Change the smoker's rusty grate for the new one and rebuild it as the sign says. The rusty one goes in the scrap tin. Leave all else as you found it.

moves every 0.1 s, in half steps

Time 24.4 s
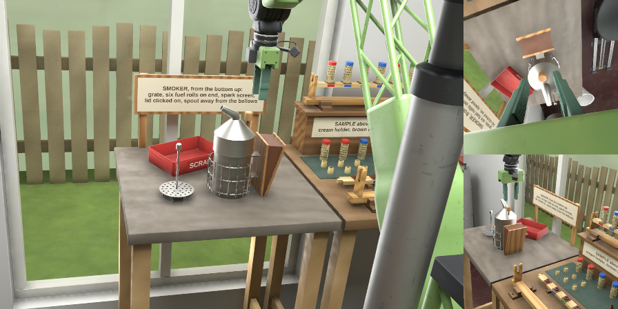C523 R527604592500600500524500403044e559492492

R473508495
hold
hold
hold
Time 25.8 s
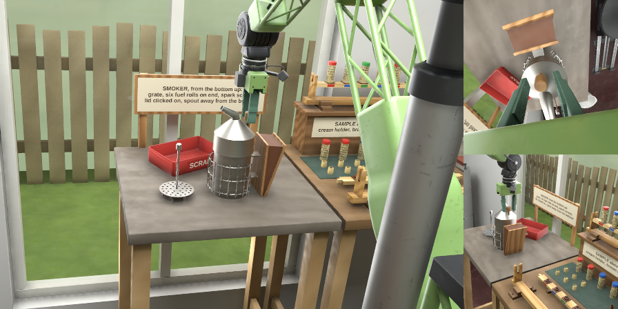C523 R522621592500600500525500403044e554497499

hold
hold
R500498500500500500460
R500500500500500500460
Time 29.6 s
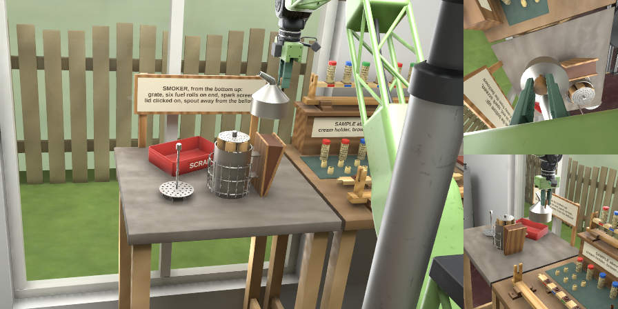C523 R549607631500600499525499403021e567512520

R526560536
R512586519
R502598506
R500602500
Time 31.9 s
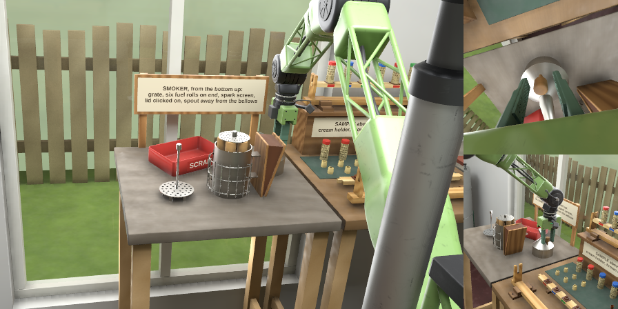C523 R552654635500600500525500403044e567530537

R500434500
R499408498
R495404497
R484408480
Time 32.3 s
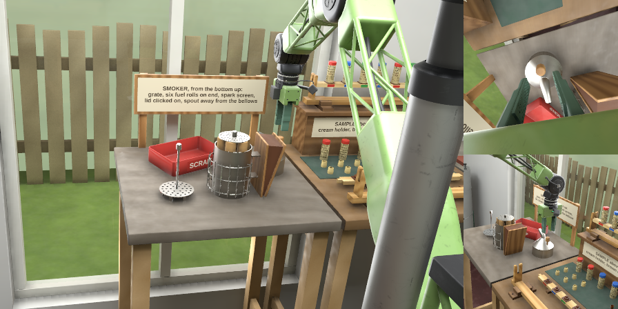C523 R551636634500600500525500403044e567523531

R470420465500500500486
R453450443
R440474427
R432488421
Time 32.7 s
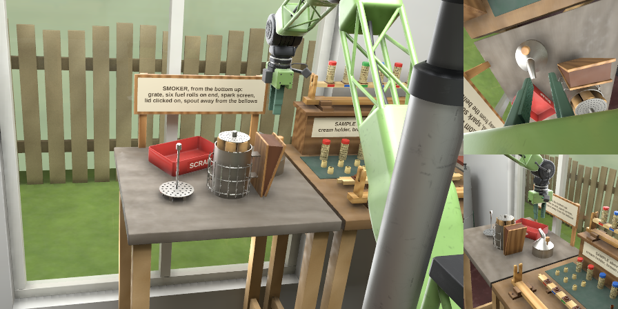C523 R541624622500600500525500403030e563512519

R431498419
R433502418
R433500418
R433498418
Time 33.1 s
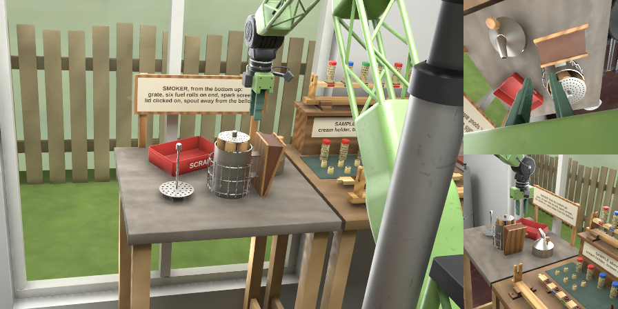C523 R526623604500600500525500403030e555503508

R435498424
R449500438
R464500457
R481500476
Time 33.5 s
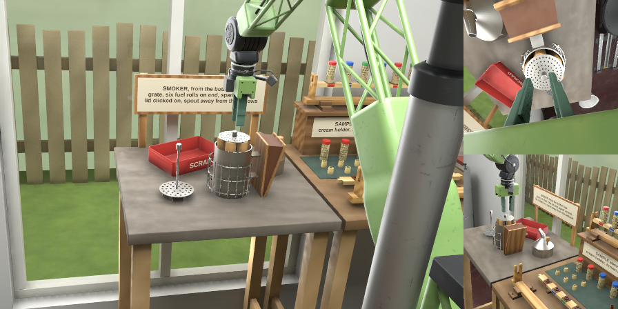C523 R515623590500600500524500403030e550498499

hold
hold
hold
hold
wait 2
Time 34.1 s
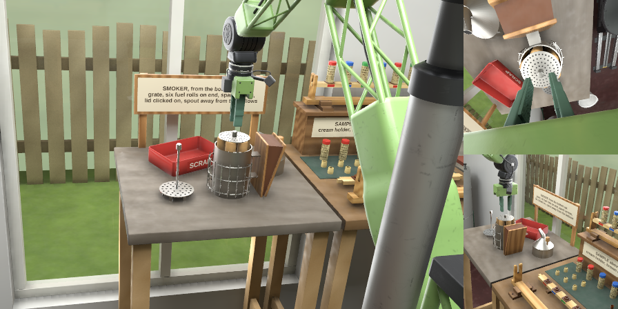C523 R514623589500600500525500403030e550498498

R498520501
R498538501
R498542501
R502532499
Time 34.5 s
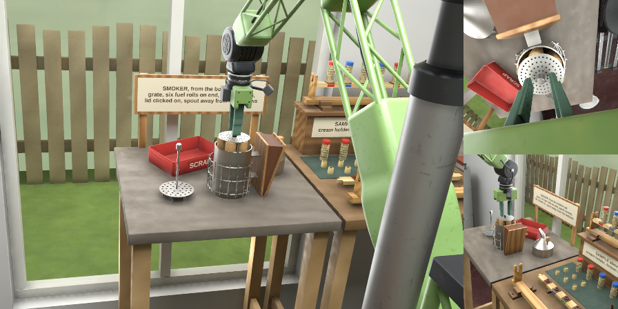C523 R514630589500600500525500403030e549500501

R500518500
hold
hold
R500500500500500500479
hold
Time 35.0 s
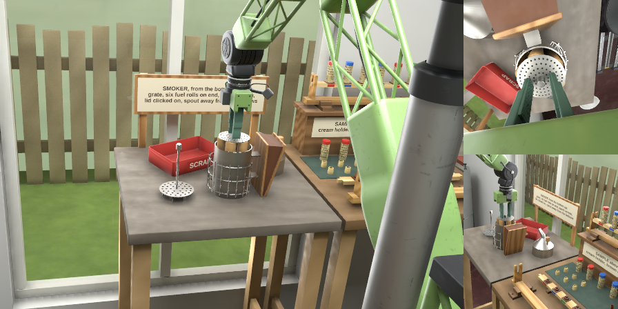C523 R514632590500600500525500403029e548501502

hold
hold
hold
hold
R500498500500500500495
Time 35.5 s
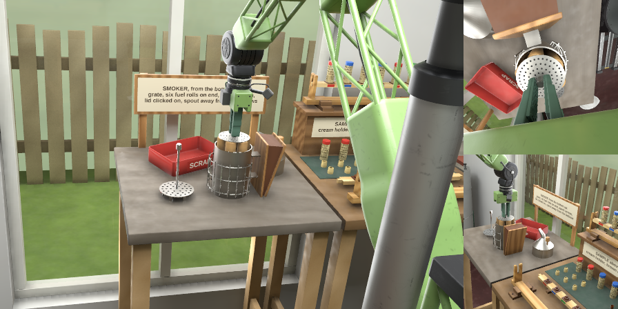C523 R514632589500600500525500403013e548501502

hold
hold
hold
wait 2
R500472500
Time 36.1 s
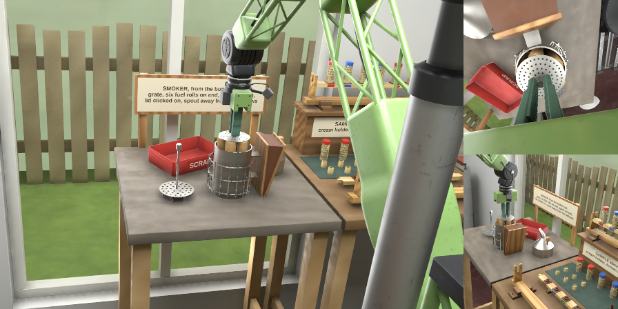C523 R514631589500600500525500403013e548501502

R500444500
R502438499
R500454500
R500474500
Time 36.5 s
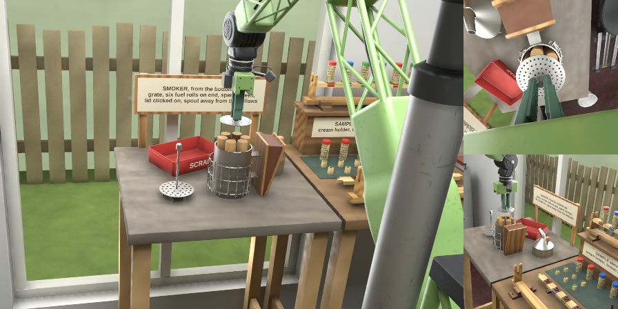C523 R514619589500600500525500403013e550497497

hold
hold
hold
R526504487500494500500
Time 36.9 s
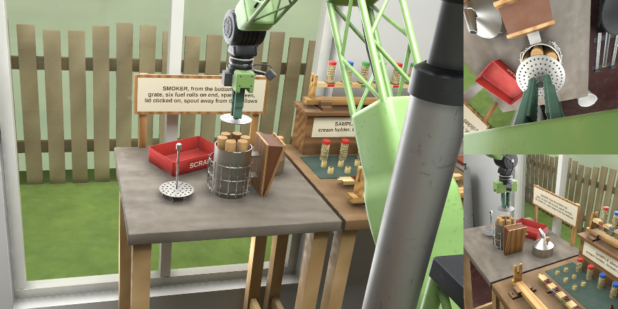C523 R514619589500600500525500403013e550497497

R556510474500490500500
R576510463500488500500
R585512459500486500500
R592514455500486500500
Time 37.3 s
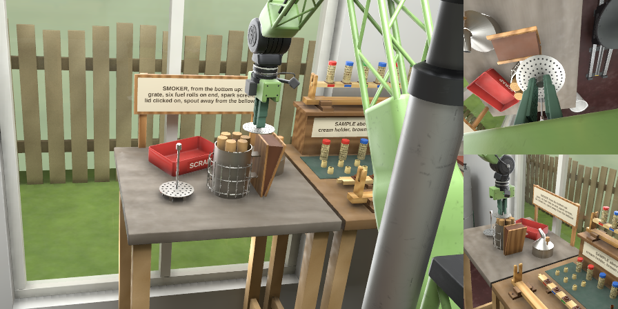C523 R532622581500600500535501406013e558492492

R594514454500486500500
R591514457499486498500
R589514458499486498500
R580524462500486500500
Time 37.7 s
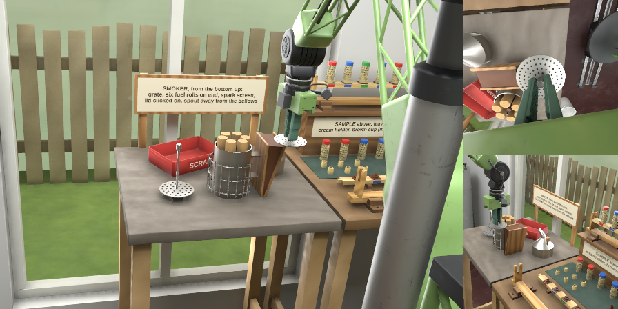C523 R552626571499600500545500411013e569487486

R568536467500488500500
R542558479
R521580491500496497500
R508596497
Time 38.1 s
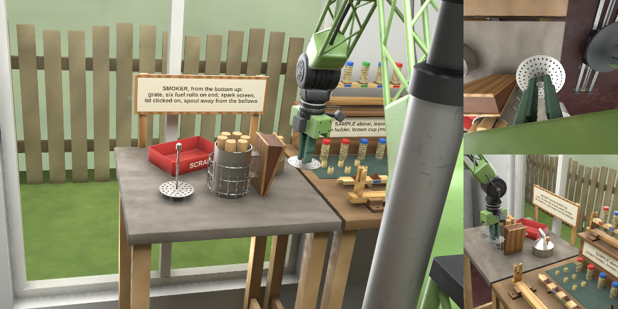C523 R560641567500600500550500413013e573489491

R502600499500500500500
R500600500
R500600503
R500588500
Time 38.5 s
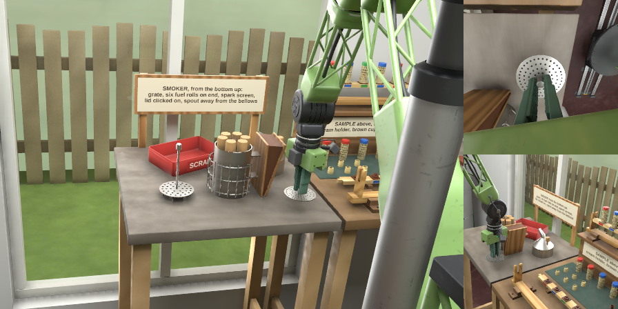C523 R560663567500600500549500413013e570499506

R500570500
R499548498
R499530498
R500512500
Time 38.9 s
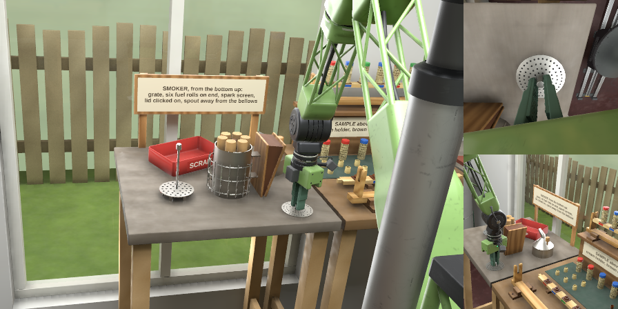C523 R560673567500600500549500413013e569506514

hold
R502500499
hold
R500500500500500500515
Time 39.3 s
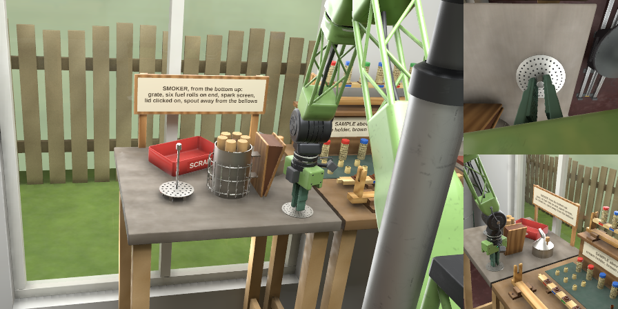C523 R560673567500600500549500413013e569507515

hold
hold
hold
hold
hold
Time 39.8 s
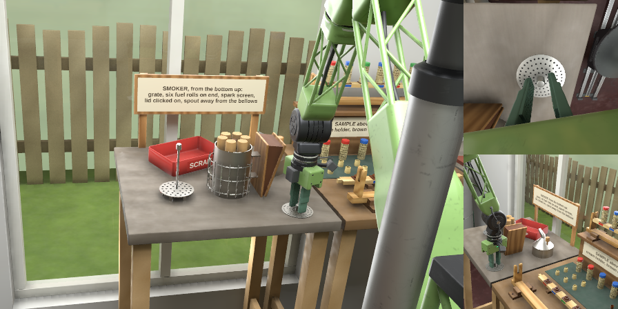C523 R560673567500600500549500413028e569506515

R500470500
R500440500
R500416500
R500406500
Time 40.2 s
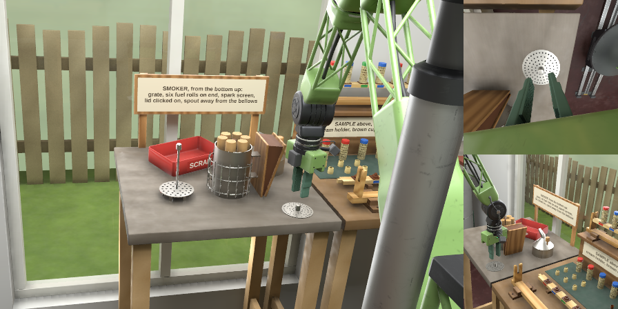C523 R560659567500600500549500413028e570500507

R500398500
R500400500
R498402501
R496402501
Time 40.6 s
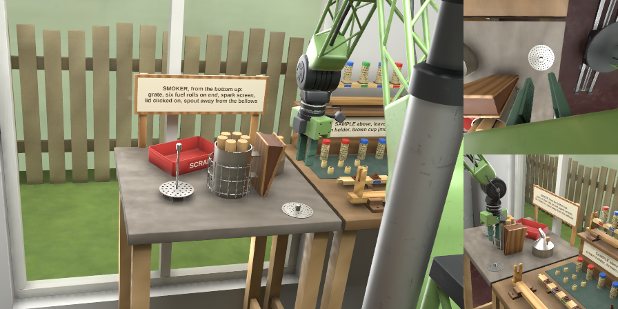C523 R560636567500600500549500413028e573489491

R482420506500498500500
R463442514500494500540
R438468521500490500540
R419488526500488500540
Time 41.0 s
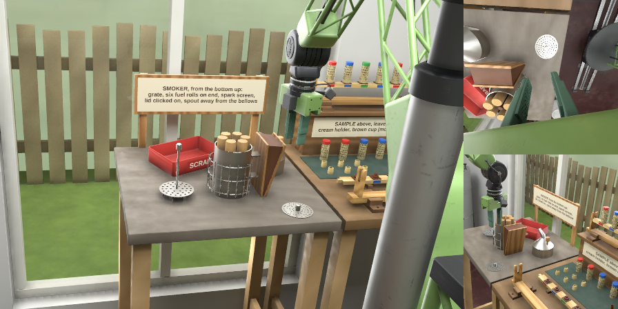C523 R550624571500600501554501416044e570485484

R407502530500486500535
R404504533500486500500
R404504533500486500500
R404506533498486501500
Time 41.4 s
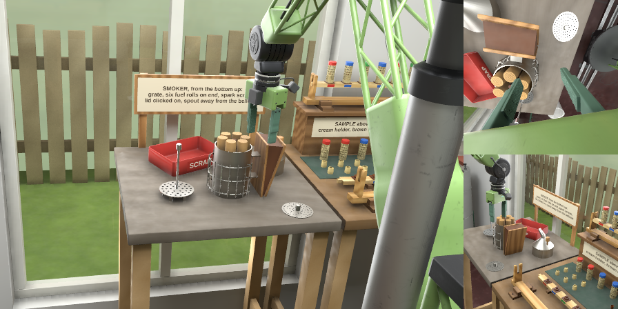C523 R528625578501600500563500422072e559490490

R407504530500486500500
R411504529501486502500
R429502523501490502500
R451502516501494502500
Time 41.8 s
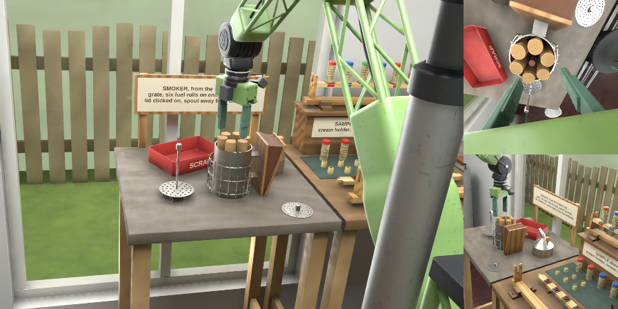C523 R511626583500600500570500428072e548496495

R473502508
R492500503500498500500
hold
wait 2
R500500500
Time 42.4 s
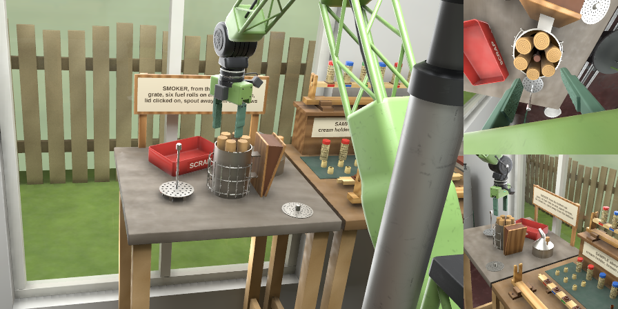C523 R509626584500600500571500429072e547497496

hold
hold
R500520500
R500540500498502501500
R498546501
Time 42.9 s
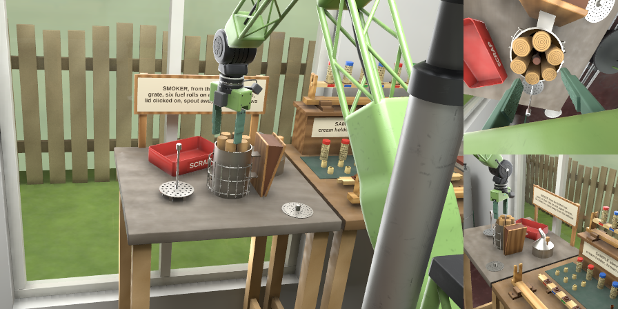C523 R508632584500600500570500428072e546499498

R500538500
R500522500
hold
hold
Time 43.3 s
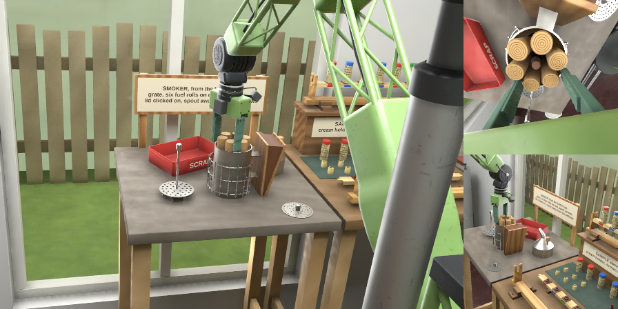C523 R509635584500600500570500428072e545501501

R500500500500500500481
hold
hold
hold
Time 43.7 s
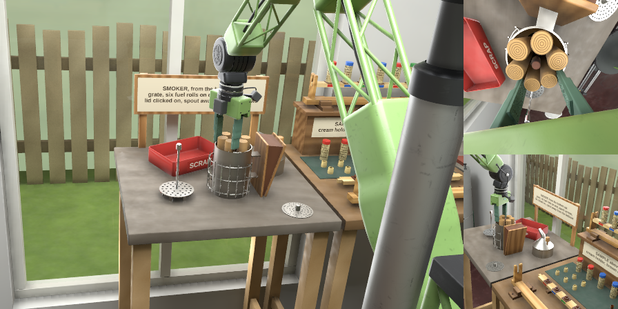C523 R508636584500600500570500428056e545501501

hold
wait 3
R500468500
R500432500
R500406497
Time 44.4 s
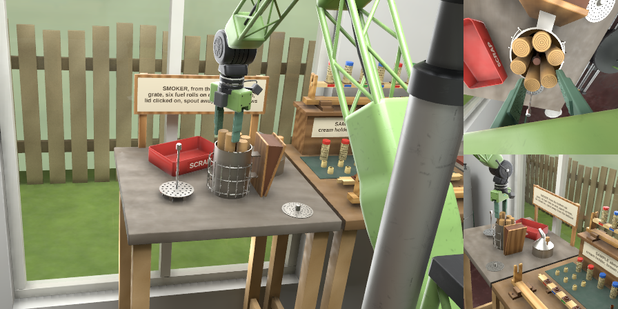C523 R509628584500600500570500428056e546498498

R498400501
R500394500
R500398500
R500418500
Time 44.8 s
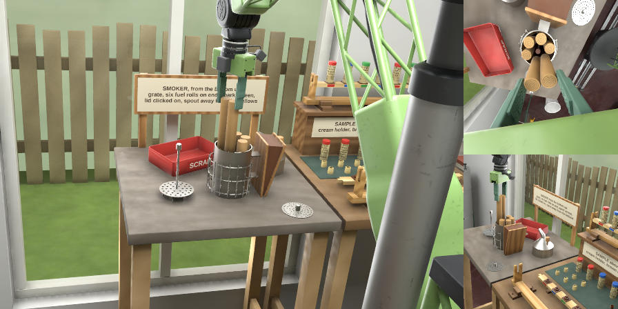C523 R508605584500600500570500428056e550492489

R500444500
R500470500
hold
hold
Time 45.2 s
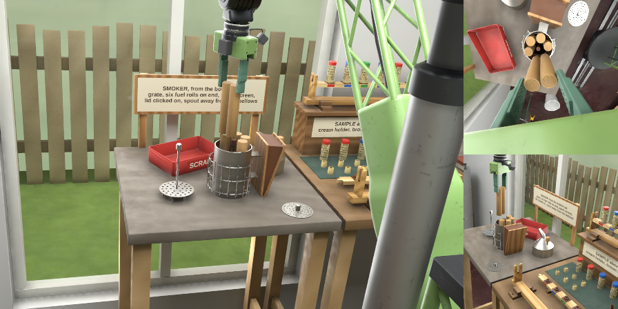C523 R508597584500600500570500428056e551490486

hold
hold
R498502484500510500500
R494500467500522500500
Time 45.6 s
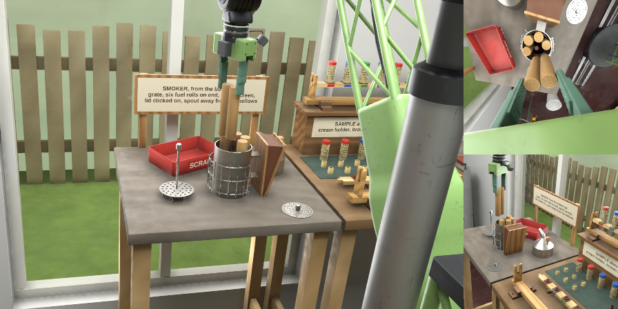C523 R508598582500600500566500425056e551489485

R493498455500528500500
R492500448500532500500
R489498445500536500500
R489498445500536500500
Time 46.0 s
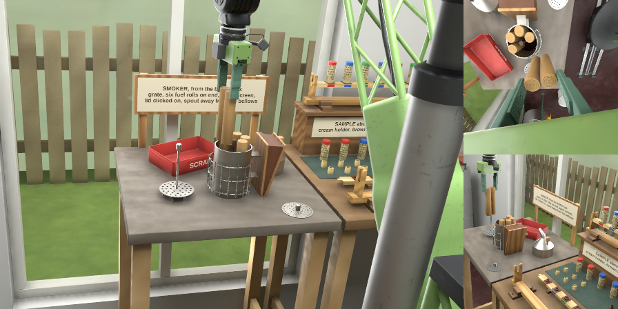C523 R506597570500600500544500410056e552485477

R492508448500532500500
R491520453500530500500
R494540467499522498500
R496564482499512498500
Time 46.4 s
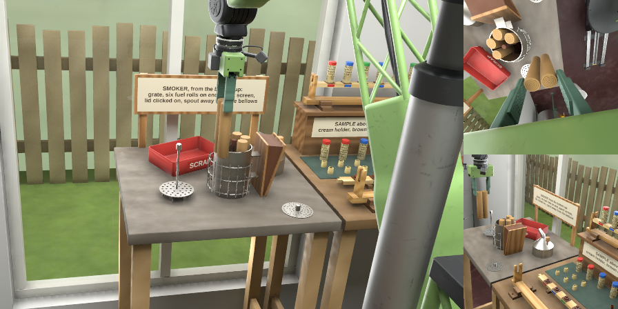C523 R505604561500600500526500403056e551483472

R499586493
R500598497
R500602500
R498600501
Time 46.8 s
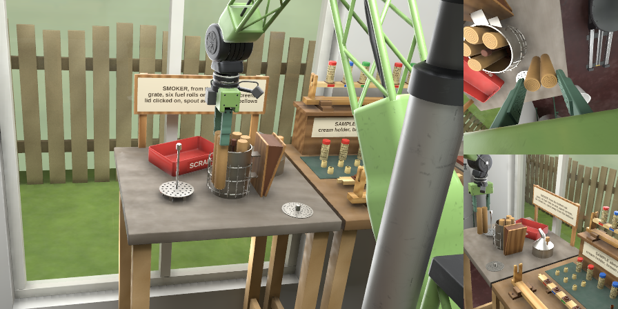C523 R504626561500600500525500403056e546488481

R500588500
R500574500
R500550500
R502530499
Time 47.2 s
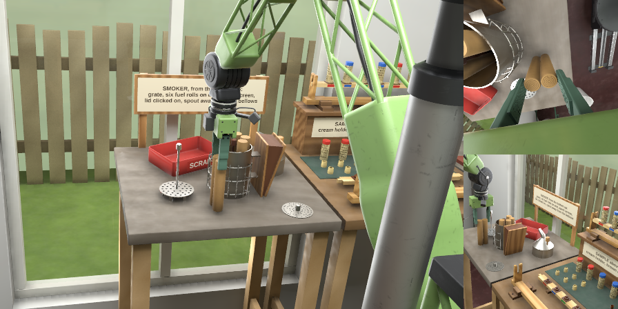C523 R504641561500600500525500403056e542494489

R500514500
hold
R500500500
hold
R500500500501500502512
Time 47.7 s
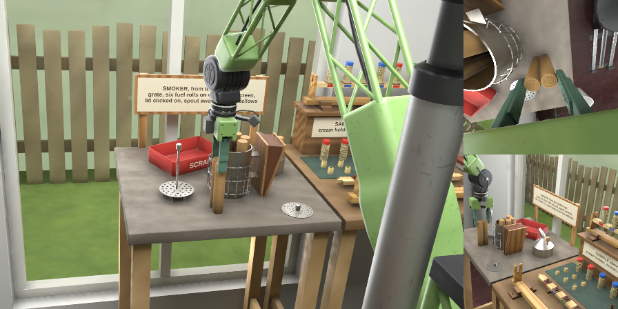C523 R504642561500600500525500403056e542495490

hold
hold
hold
hold
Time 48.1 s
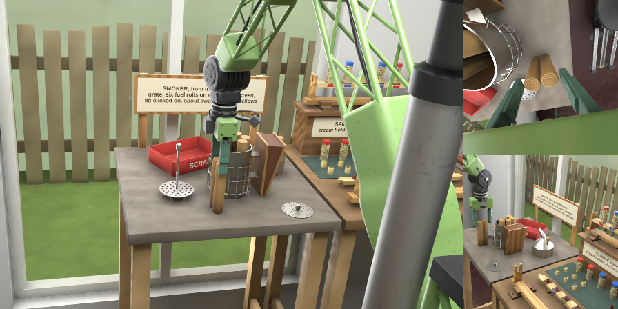C523 R504642561500600500525500403068e542495490

hold
hold
R500470500
R501440502500502500500
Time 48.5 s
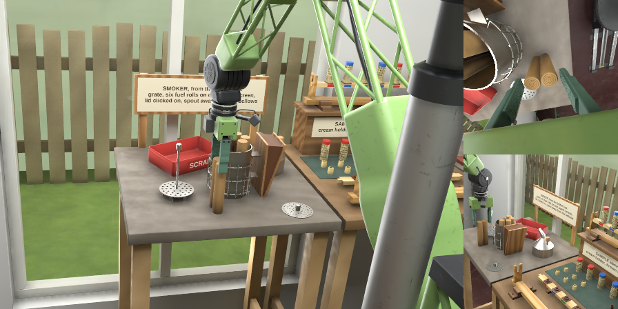C523 R504639561500600500525500403068e542494488

R509428511500508500500
R517438528499514498504
R526458543500524500500
R532478554500530500500
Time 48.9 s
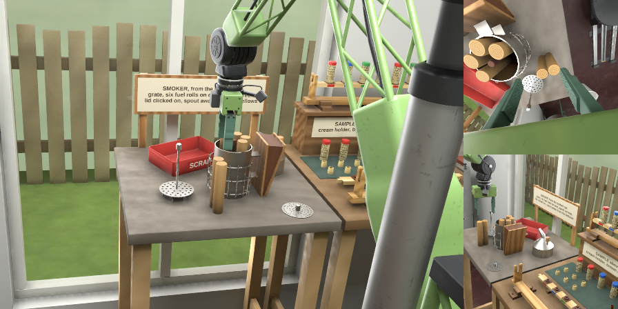C523 R508626566500600500514500401072e547490485

R537496563500532500500
R540502563500534500500
R540504560500534500500
R536506558500532500500
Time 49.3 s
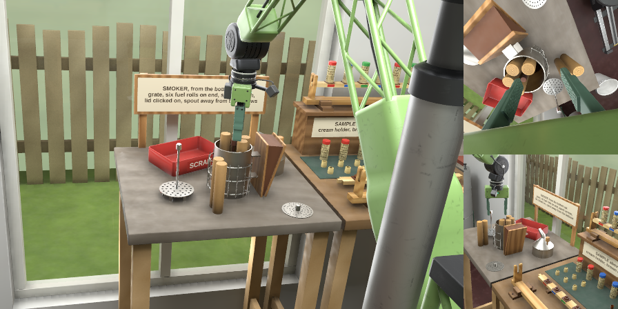C523 R517625580500600500488500401072e551494493

R529504546502526499500
R520502532502518499500
R510502515500510500500
R502502506
